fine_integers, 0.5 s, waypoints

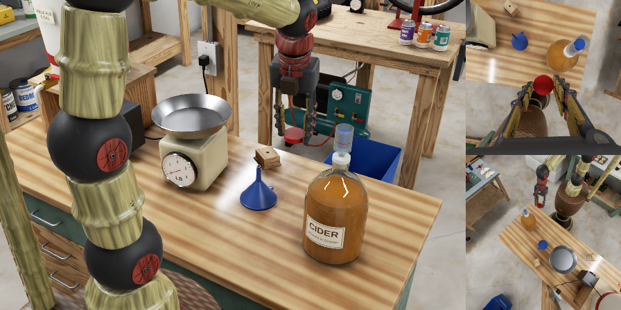R 499 -76 408, 18 4 -98, 20 -98 0, 46. Base. Camera -379 -494 974, 70 46 -55, 54 -84 -2
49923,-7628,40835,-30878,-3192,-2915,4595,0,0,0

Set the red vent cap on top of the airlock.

55631,-15193,41891,-30914,-1638,-4266,3631,28,30,1
